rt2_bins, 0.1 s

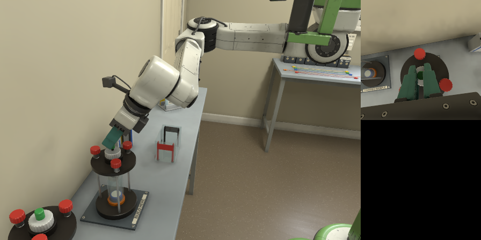R 857 387 234, 55 5 -84, 9 -100 0, 15. Base. Camera 546 929 619, 20 -86 -46, -97 -25 5

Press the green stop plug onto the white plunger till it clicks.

0 128 128 126 128 128 128 255 128 128 128
